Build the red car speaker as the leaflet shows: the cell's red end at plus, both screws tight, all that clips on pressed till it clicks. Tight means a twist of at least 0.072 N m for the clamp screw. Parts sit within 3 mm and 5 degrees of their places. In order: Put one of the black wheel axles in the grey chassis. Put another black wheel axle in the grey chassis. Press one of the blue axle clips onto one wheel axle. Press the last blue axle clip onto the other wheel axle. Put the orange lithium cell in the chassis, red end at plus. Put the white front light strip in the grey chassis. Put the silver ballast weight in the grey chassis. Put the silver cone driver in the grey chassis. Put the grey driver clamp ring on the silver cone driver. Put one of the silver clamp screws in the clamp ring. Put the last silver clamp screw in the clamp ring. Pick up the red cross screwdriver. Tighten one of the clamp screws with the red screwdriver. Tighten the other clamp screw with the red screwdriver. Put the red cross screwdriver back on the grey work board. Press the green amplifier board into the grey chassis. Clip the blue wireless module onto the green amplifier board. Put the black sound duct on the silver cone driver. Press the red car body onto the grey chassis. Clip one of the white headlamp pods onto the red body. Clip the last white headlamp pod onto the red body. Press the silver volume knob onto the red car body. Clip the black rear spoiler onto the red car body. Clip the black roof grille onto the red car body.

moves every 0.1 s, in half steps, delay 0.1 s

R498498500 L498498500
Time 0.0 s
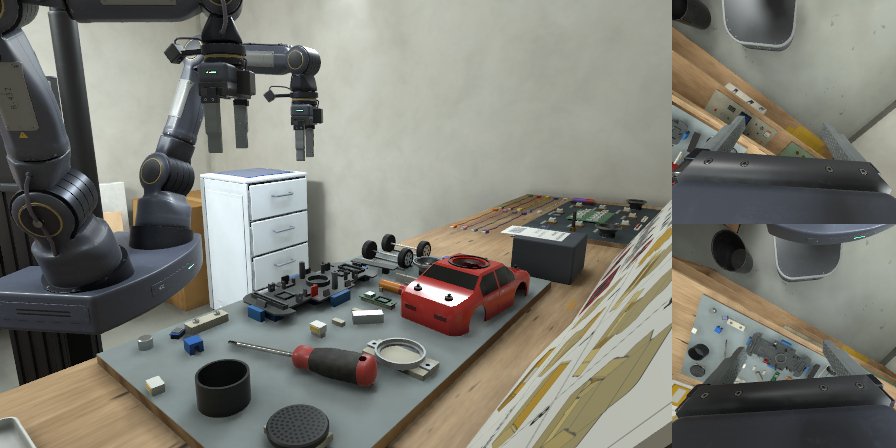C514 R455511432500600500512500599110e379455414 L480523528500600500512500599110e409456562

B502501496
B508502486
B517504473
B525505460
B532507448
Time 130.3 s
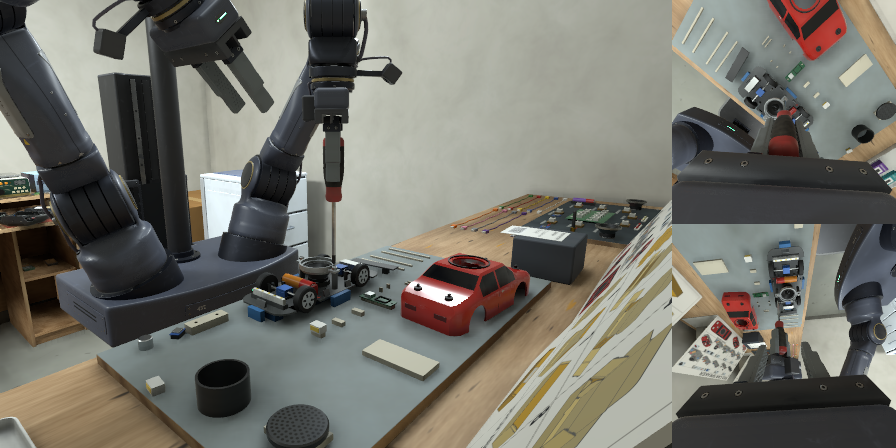C514 R473495392544574551425500566048e381458404 L498521415500600500508500400029e497463494

L498498502500380500500
L498498502500382500500
L498498500500382500500
L500498500500380500500
L500498500500382500500
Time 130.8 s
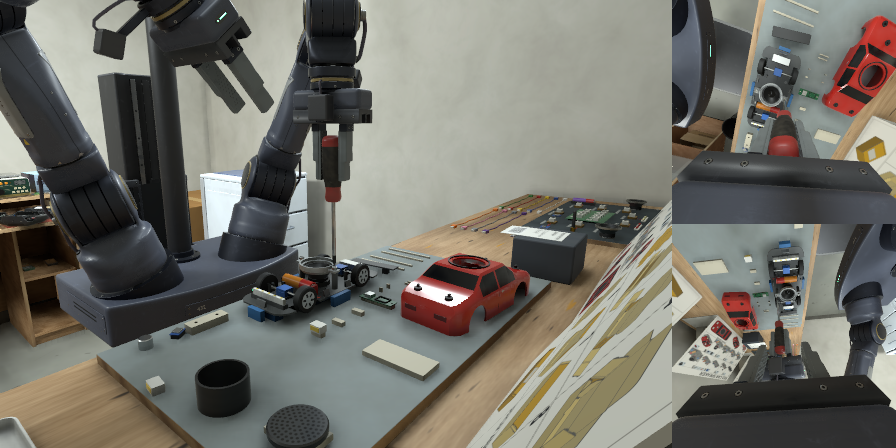C514 R473495392544574551425500566048e381458404 L498521415500600500593500463029e492460493

L500498500500384500500
L500498500500382500500
L500500502500382500500
L500500502500378500500
L500500502500378500500
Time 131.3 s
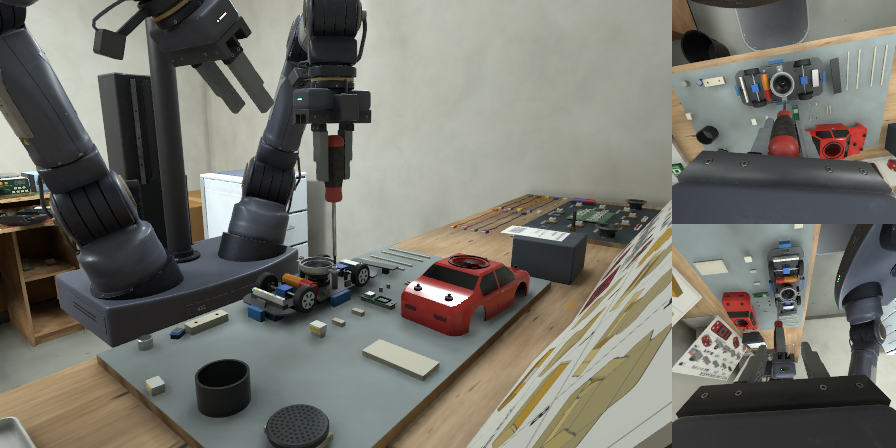C514 R473495392544574551425500566048e381458403 L498521415500600500575500566029e486458492

L502498502500382500500
L502498504500382500500
L500498504500382500500e486496499
L500498504500380498500
L500498502500380500500
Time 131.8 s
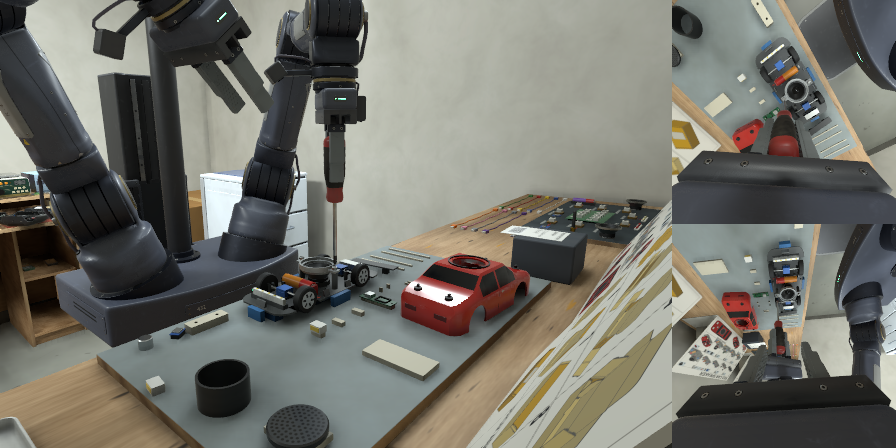C514 R473495392544574551425500566048e381458403 L499522415500600500474500597029e481457491

L500500502498388500500
L500498504498432500500
L500498504500476500500
hold
hold
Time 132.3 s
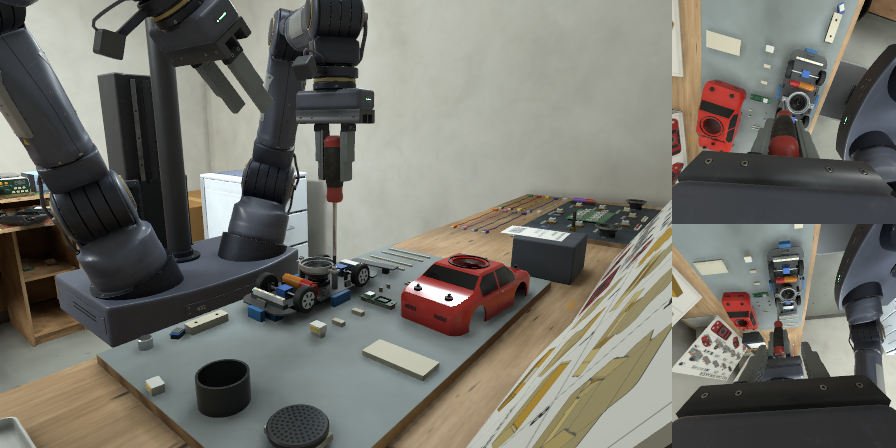C514 R473495392544574551425500566048e381458403 L499522415500600500415500552029e477456490

hold
L498500500500498500500
L498502500
L498504500
L498506502
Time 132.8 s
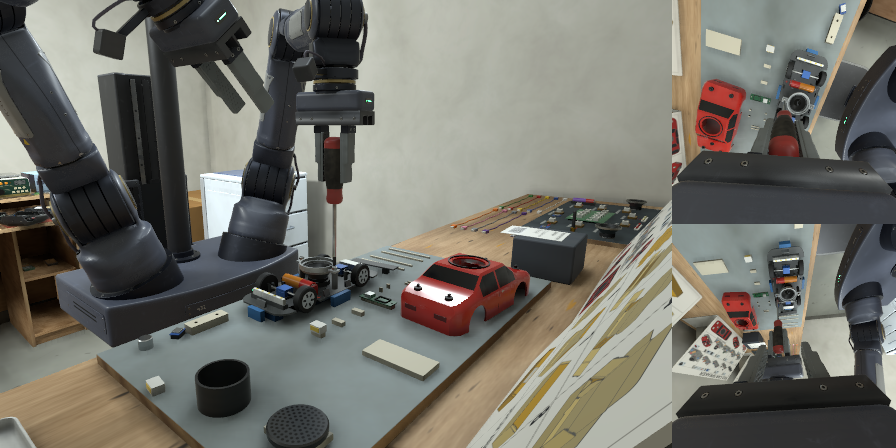C514 R473495392544574551425500566048e381458404 L499522414500600500414500551029e477456489

L498506502
L498504502500508500500
L498504502498546500500
L498504502498588500500
L498502502500610500500
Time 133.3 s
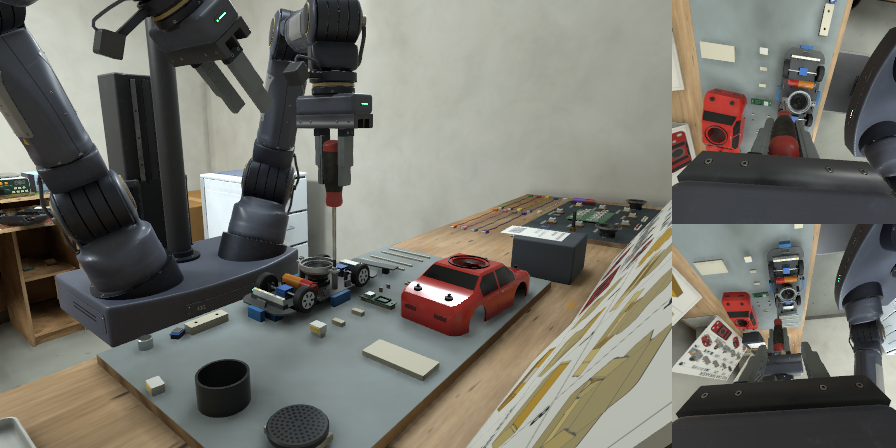C514 R473495392544574551425500566048e381458403 L499523414500600500428500569029e478456490

L500502500500614500500
L500502502500614500500
L500504502500614500500
L498504502500614500500
L498502502500614500500
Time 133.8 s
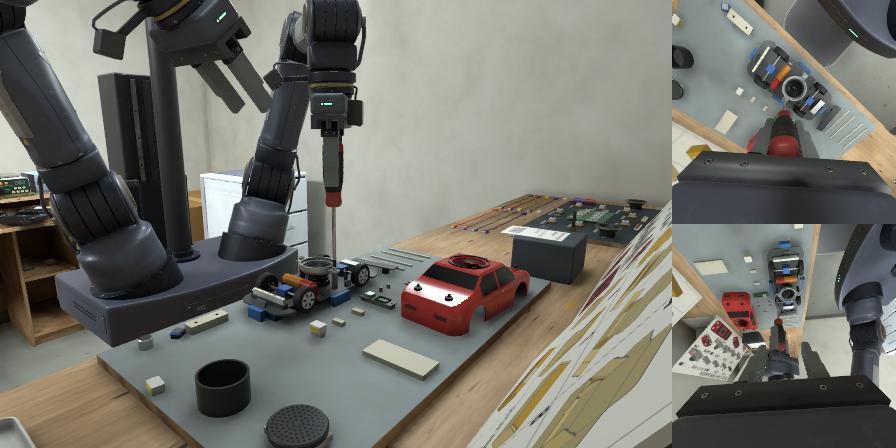C514 R473495392544574551425500566048e381458403 L498523414500600500523500597029e483458491

L498502504498612500500
L500502504498614500500
L500502504500614500500
L500502502500614500500
L500502504500612500500
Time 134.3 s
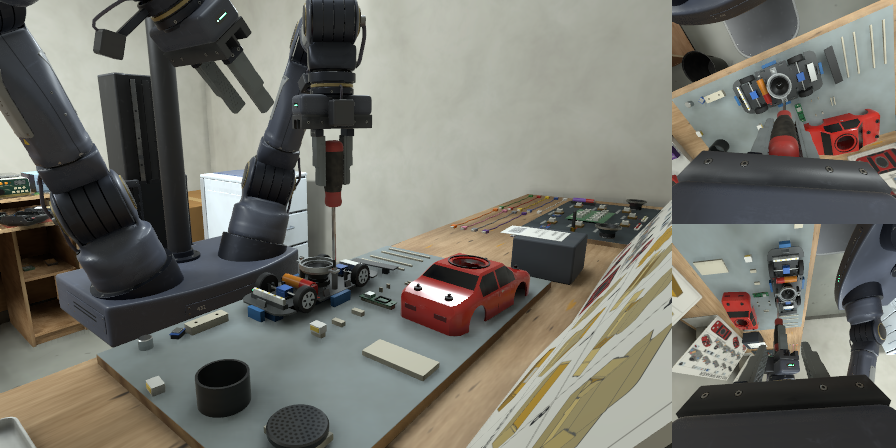C514 R473495392544574551425500566048e381458403 L498523415500600500596500529029e488459492

L500502504500610500500
L500502504500612500500
L502502504500614500500
L502502504498612500500
L502504504498612500500
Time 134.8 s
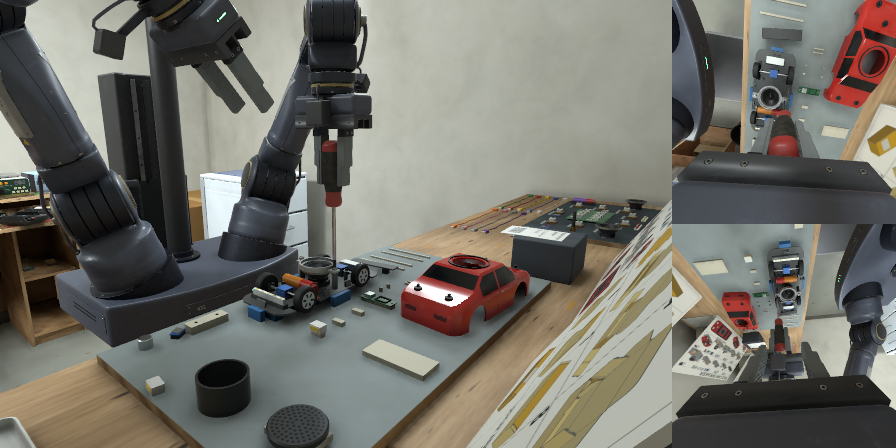C514 R473495392544574551425500566048e381458403 L498523415500600500574500433029e494461493

L502504502500614498500
L502504502500612498500
L502504502500614500500
L502504502498614500500
L502504502498612500500e528518499
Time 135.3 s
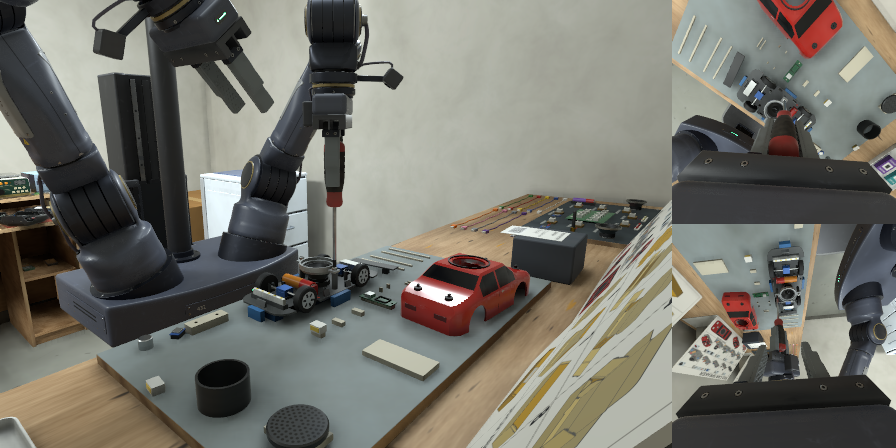C514 R473495392544574550425500566048e381458403 L499523415500600500479500402029e499464493

L500504500500604500500
L500504500500564500500
L500504502498524500500
hold
hold
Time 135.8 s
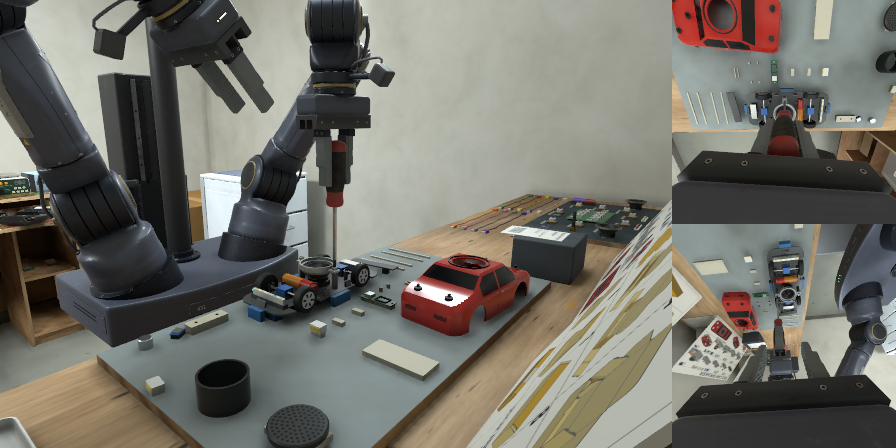C514 R473495392544574550425500566048e381458403 L499523415500600500427500432029e504467493

L500500502500494500500
L500496502500488500500
L498492502500486500500
L498486504500480500500
L498490504500444498500
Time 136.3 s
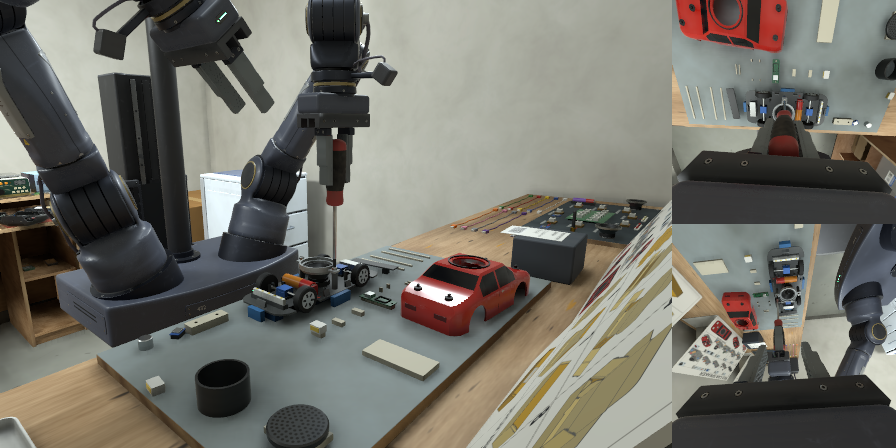C514 R473495392544574551425500566048e381458403 L499523415500600500433500426029e503467493

L498496502500404500500
L496498502500384500500
L498496502500380500500
L496498502500380500500
L498498502500382500500
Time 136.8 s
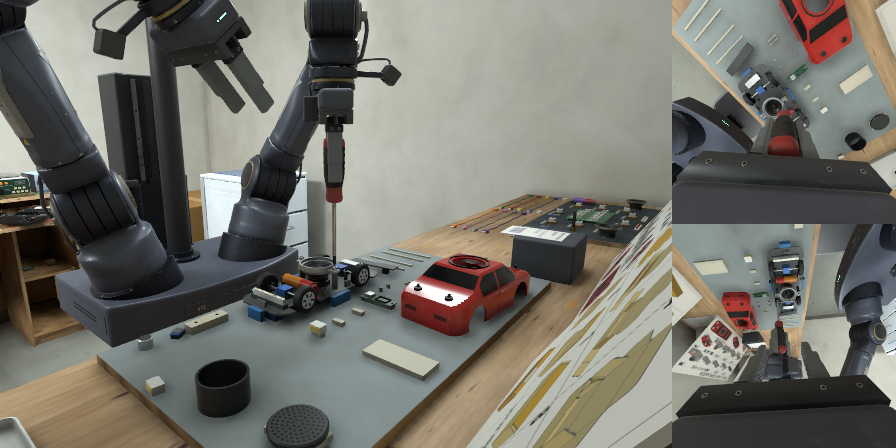C514 R473495392544574551425500566048e381458404 L499522415500600500519500402029e498463494

L498498502500384500500
L498498500500380500500
L498498500500380500500
L498498500500380500500
L498498500500382500500
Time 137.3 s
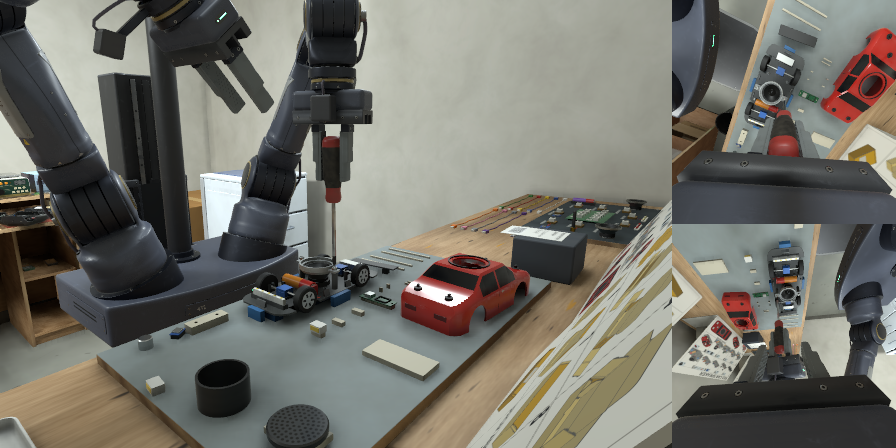C514 R473495392544574551425500566048e381458404 L498522415500600500596500473029e492461493

L498498500500380500500
L500498500500378500500
L500498502500382500500
L500498502500382500500
L500498502500382500500
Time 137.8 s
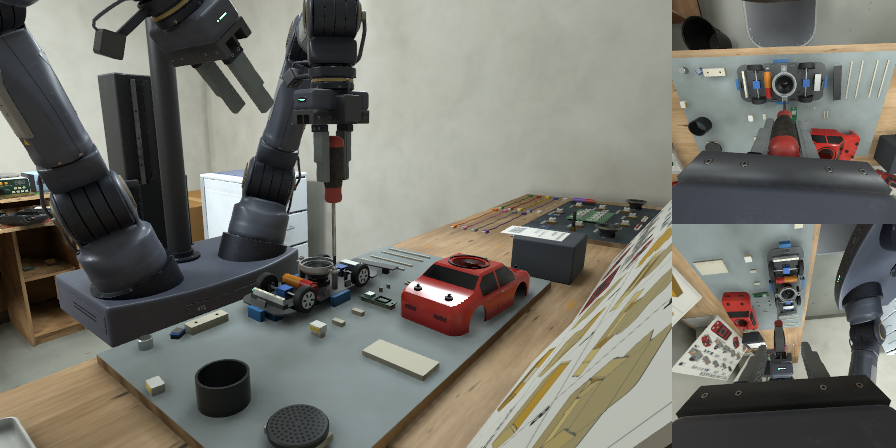C514 R473495392544574551425500566048e381458403 L498522414500600500567500574029e486458492

L502498502500380500500
L502498502500382500500
L500498502500380500500
L500498502500380500500
L500500504500380500500
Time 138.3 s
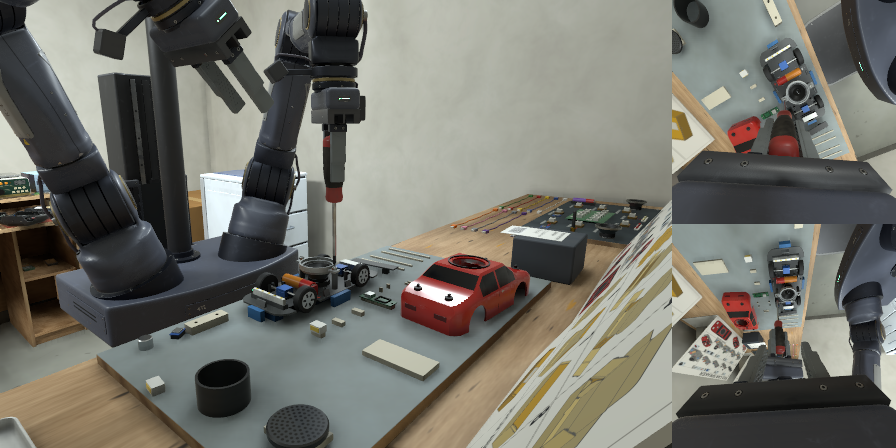C514 R473495392544574551425500566048e381458403 L499521414500600500463500593029e481457490

L500500504500390498500e486496497
L500498502500430498500
L500498502498474500500
hold
L498498502500500500500
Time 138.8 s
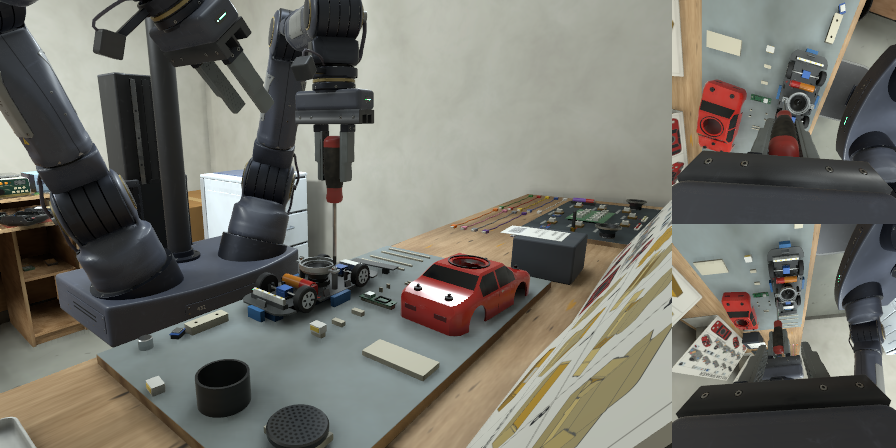C514 R473495392544574551425500566048e381458403 L499522414500600500415500552029e477456490

L498498502
hold
hold
L500500504
L500504506
L500506506
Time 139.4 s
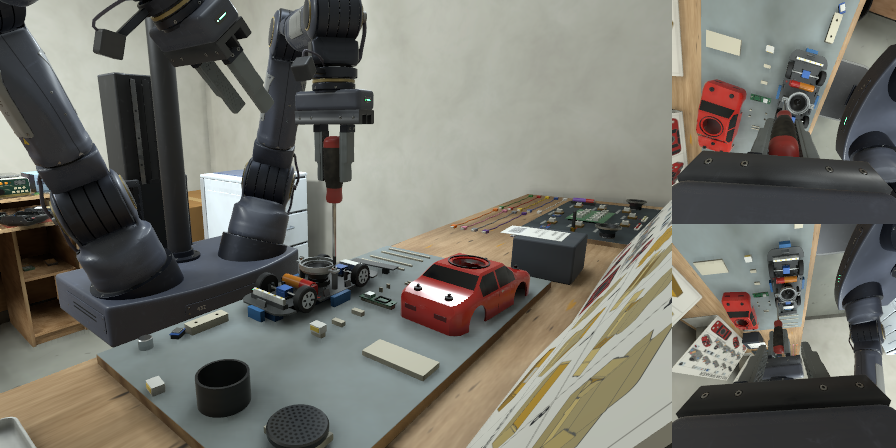C514 R473495392544574551425500566048e381458403 L499522415500600500415500552029e477456490

L498508504
L498506502
L500504504500506500500
L500506502502544500500
L500506502502588500500
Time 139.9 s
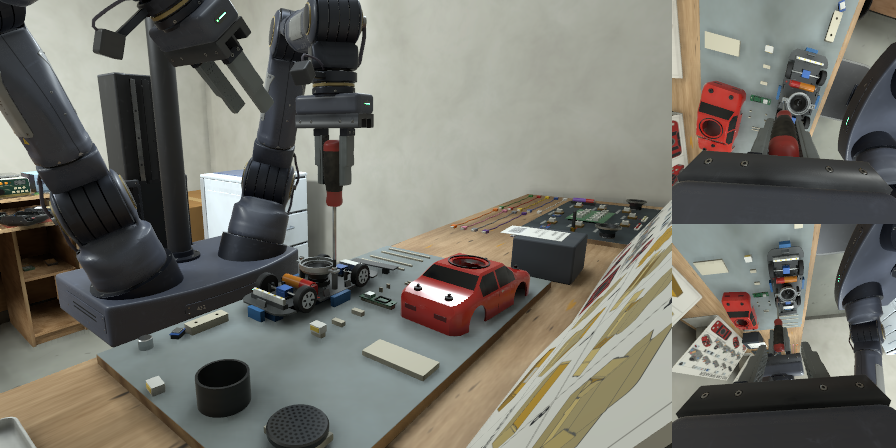C514 R473495392544574551425500566048e381458403 L499523415500600499418501557029e477456490

L500504502502608500500
L500504502500612500500
L500504502500610500500
L500504502500614500500
L498504502500614500500
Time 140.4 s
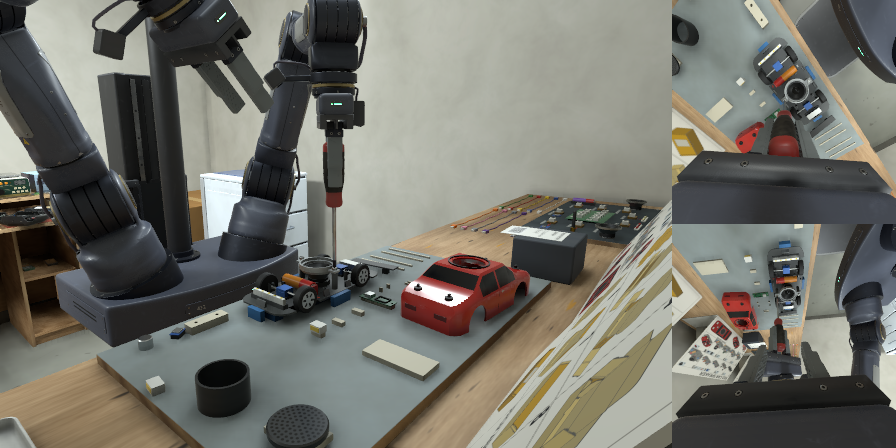C514 R473495392544574551425500566048e381458403 L499523414500600500502500600029e482457491

L498504502500612498500
L498504502500614500500
L500504502500614500500
L500504502500612500500
L498504502500612500500
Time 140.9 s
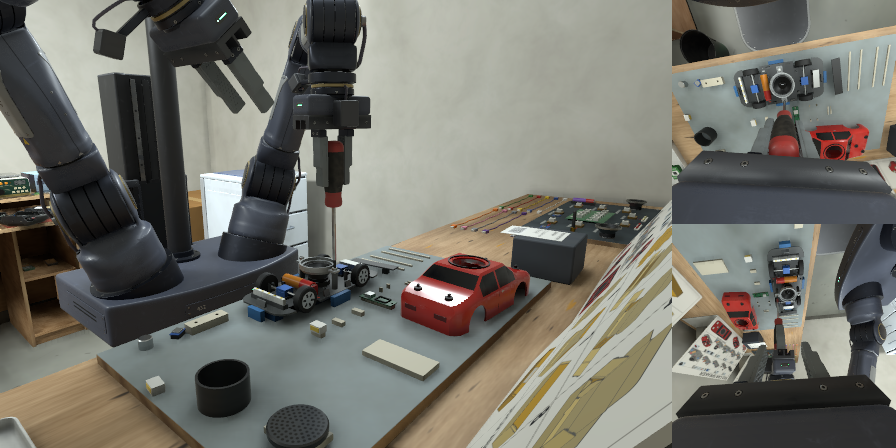C514 R473495392544574551425500566048e381458403 L498523415500600500588500548029e488459492

L498504502498612500500
L498504504498614500500
L498504504498612500500
L498504504500612500500
L498504502500614502500
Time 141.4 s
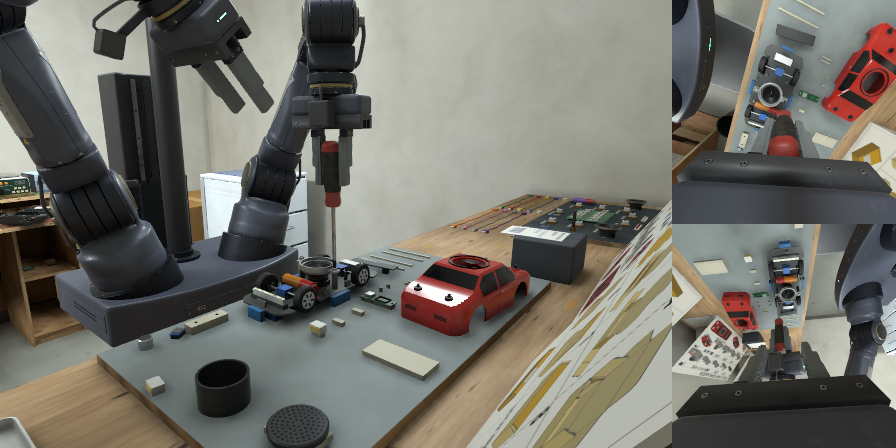C514 R473495392544574551425500566048e381458403 L498523415501600500586499449029e493461493

L500504502500612502500
L500504504500614502500
L498504504500614502500
L498504504500612502500
L500504502500614502500
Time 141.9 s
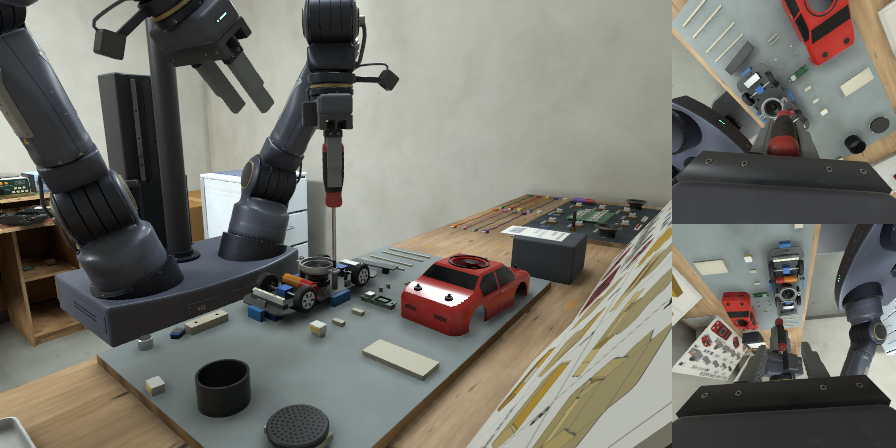C514 R473495392544574551425500566048e381458403 L498523415501600500500500400029e498463494

L500504502500612502500
L500504502500606502500
L498504504500568502500
hold
hold
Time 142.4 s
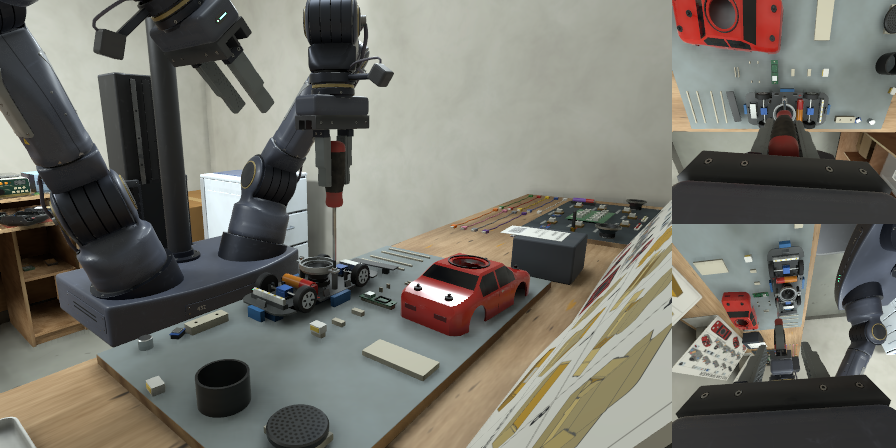C514 R473495392544574550425500566048e381458404 L499523415501600499427500431029e503466494

L498504502502502502500
hold
hold
L498500504500492502500
L498498504500486502500
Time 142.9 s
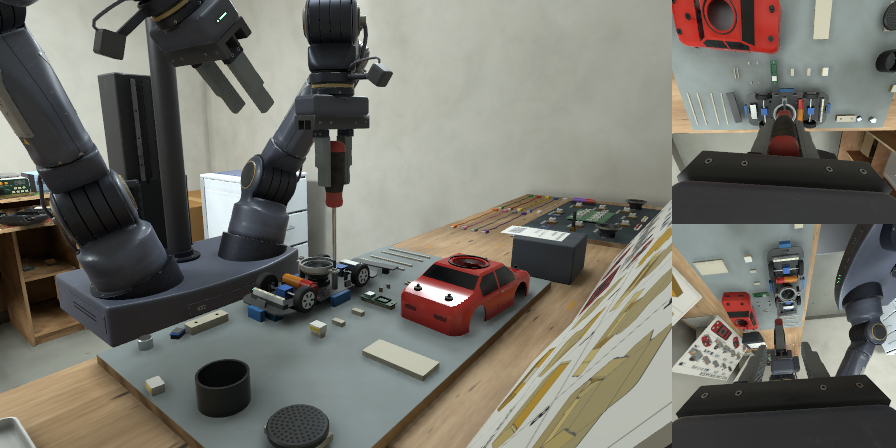C514 R473495392544574551425500566048e381458404 L499523415501600499427500432029e503466494

L498492502502486502500
L498486502502482502500
L498488502500444500500
L498494502500404500500e486492501
L498498502500386500500
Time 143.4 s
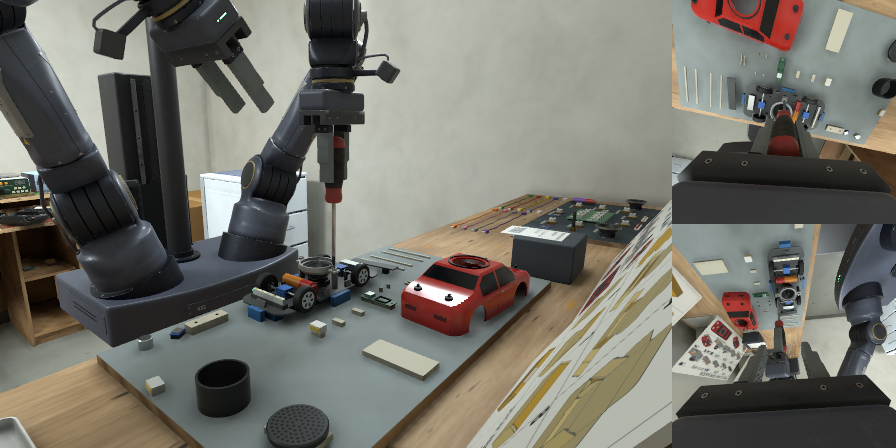C514 R473495392544574551425500566048e381458404 L499522415500600500455500411029e501465494

L498500502500382500500
L496498502500382500500
L496498502500382500500
L498498500500382500500
L500498500500384500500
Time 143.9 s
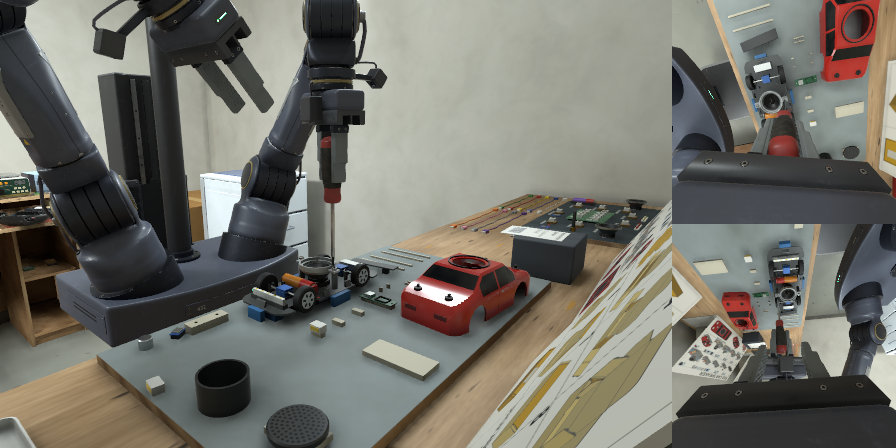C514 R473495392544574551425500566048e381458404 L498522415500600500559500419029e496462494

L500498500500382500500
L500498500500380500500
L500498500500380500500
L500500500500382500500
L500500500500378500500
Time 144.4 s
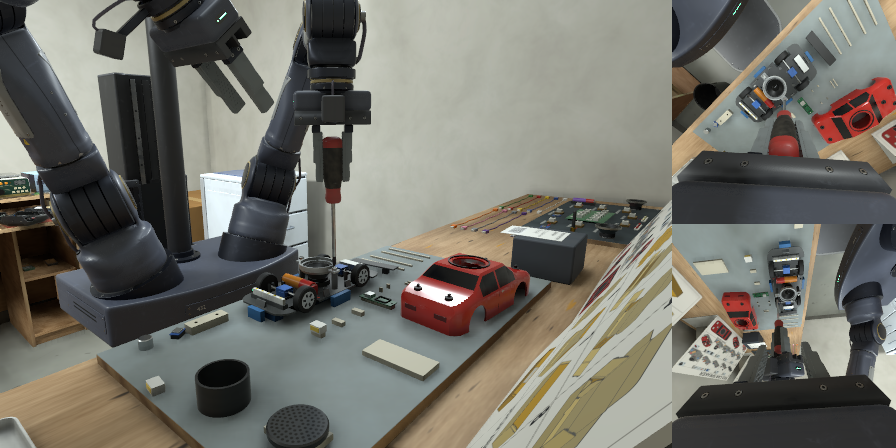C514 R473495392544574551425500566048e381458403 L498522415500600500599500517029e490460493

L502498502500382500500
L502498502500382500500
L500498504500382500500
L500498504500380500500
L500498504498380500500
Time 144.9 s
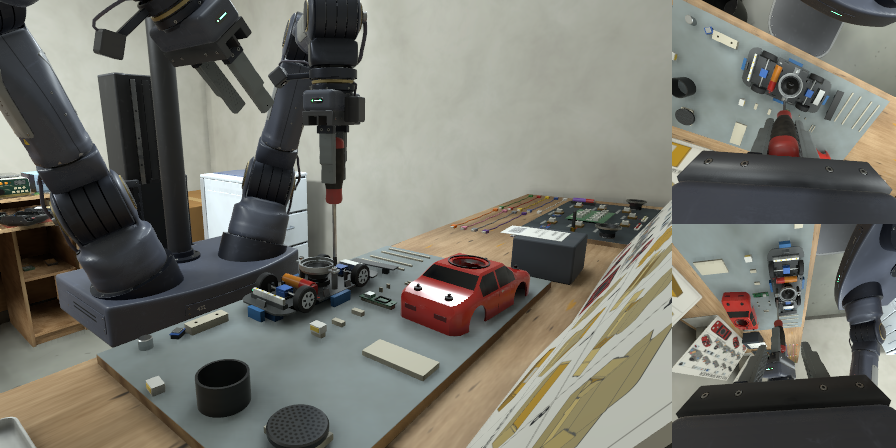C514 R473495392544574551425500566048e381458403 L499522415500600500528500596029e484458491

L500498504500382500500
L500498504500382500500
L500498504500382500500
L500498504500390500500
L500498502500432498500
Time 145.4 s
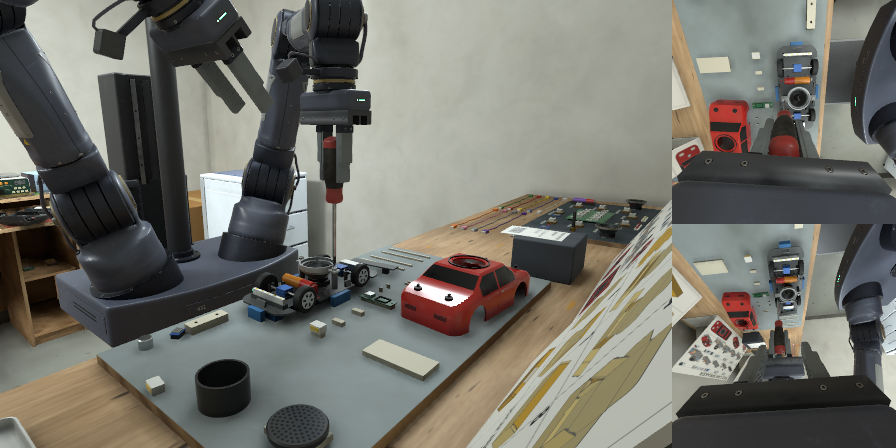C514 R473495392544574551425500566048e381458403 L499522415500600500427500569029e478456490

L500498502500474498500
hold
hold
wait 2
L498502500
L498504498
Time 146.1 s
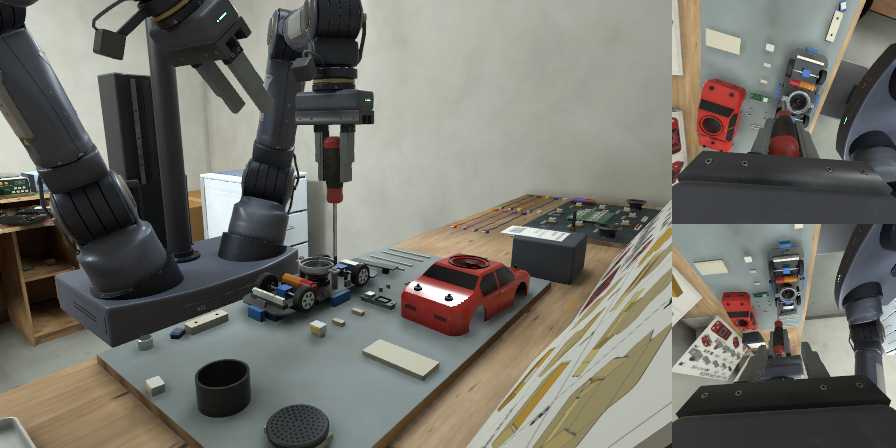C514 R473495392544574551425500566048e381458403 L499522415500600500415500552029e477456490

L498508500500498500500
L498508502
L498506502
L498506502500506500500
L500506502500540502500
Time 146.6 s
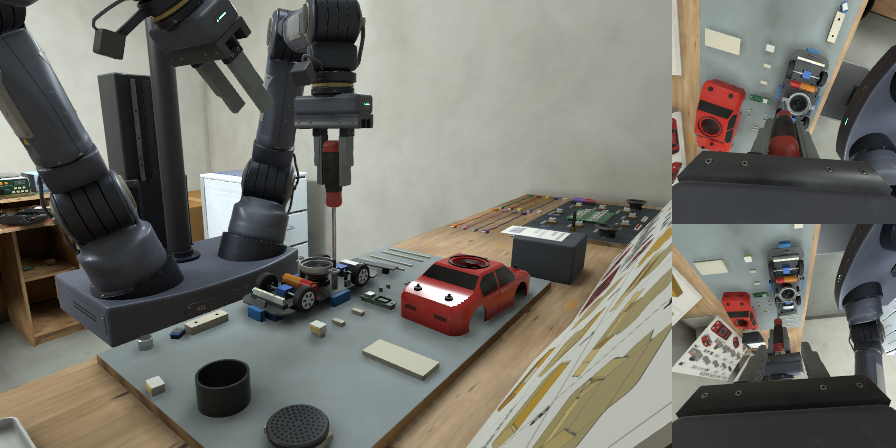C514 R473495392544574550425500566048e381458403 L499523414501600500414501552029e477456489

L500506502500574502500
L498506500500590502500
L498504500500592500500
L498504500498596500500
L498504502498592500500
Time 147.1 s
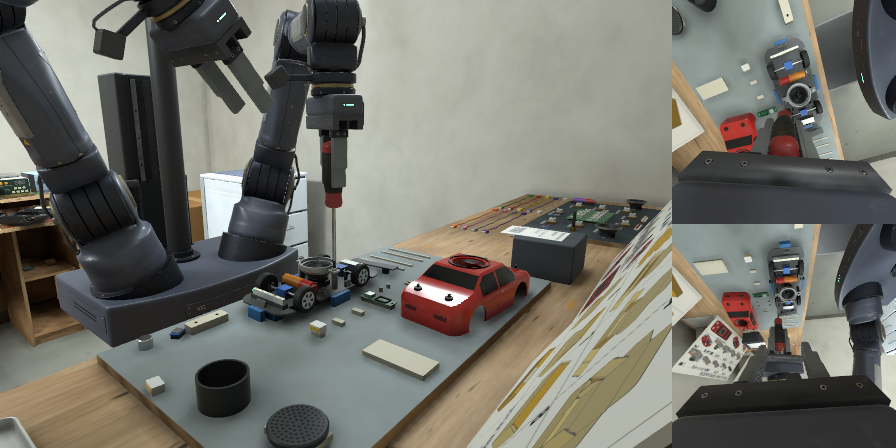C514 R473495392544574551425500566048e381458403 L498523414500600501468500595029e480457490

L498504502498572500500
L500504502498550500500
L500504502500540500500
L498504500500538500500
L498504502500538500500
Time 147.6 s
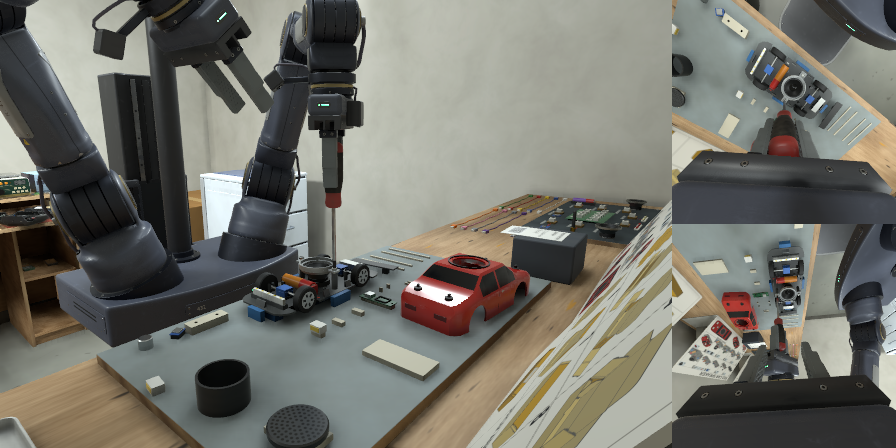C514 R473495392544574551425500566048e381458403 L498524414500600500523500597029e483458491

L500504502498538500500
L500504502498538502500
L500504502500538500500
L498504502500538500500
L498504502500538500500
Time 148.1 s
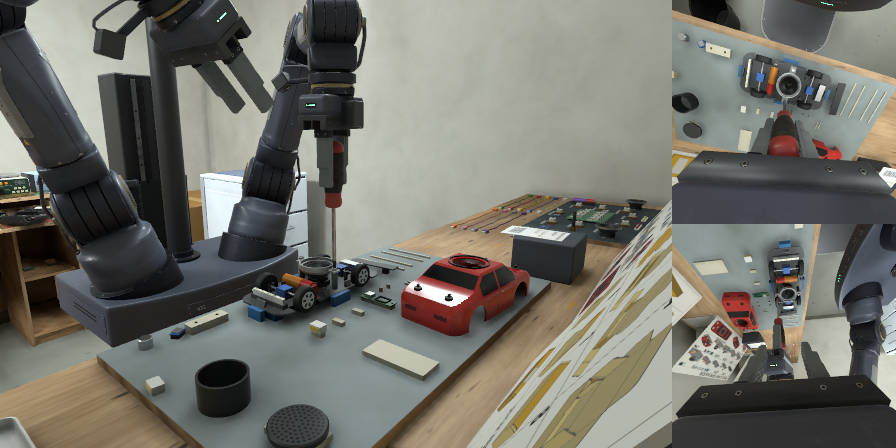C514 R473495392544574551425500566048e381458403 L498524414500600500555500583029e485458491

L498504502498538500500
L498504502498536500500
L498504502500528500500
L498504502500518500500
L500504502500516500500
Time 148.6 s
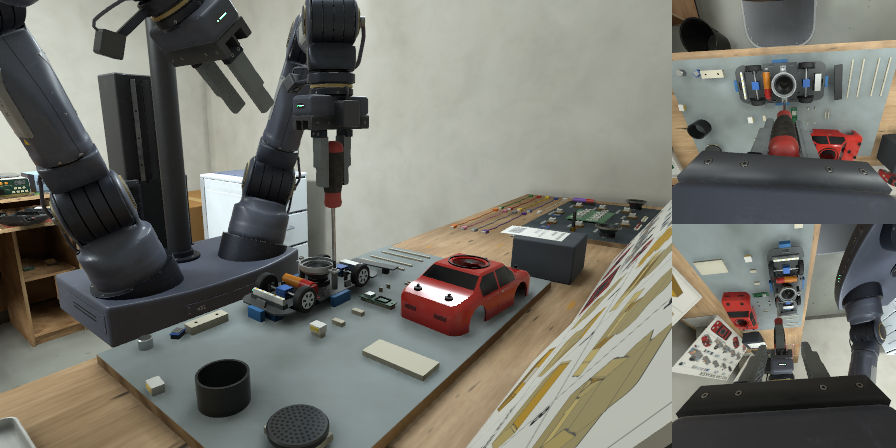C514 R473495392544574551425500566048e381458403 L498524415500600500577500564029e487459492

L500504502498514500500
L500498502500500500500
hold
hold
hold
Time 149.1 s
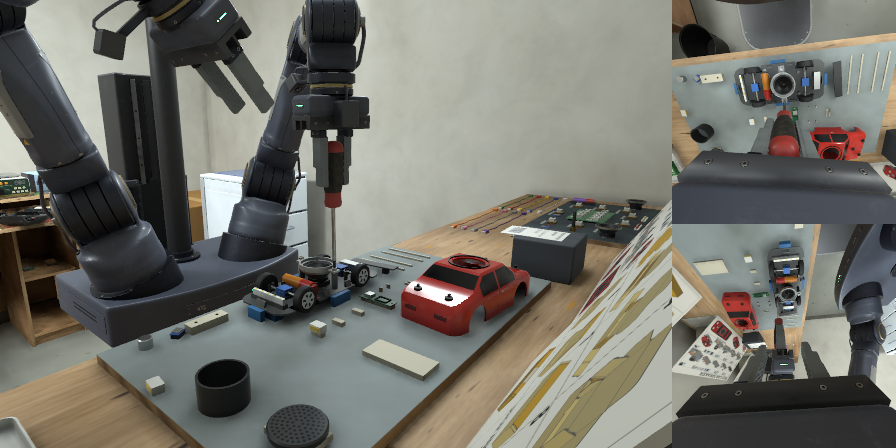C514 R473495392544574551425500566048e381458403 L498524414500600500579500561029e487459492

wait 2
L500496504
L500494504498500500500
L500492504
L500492502
L498492502
L498492502
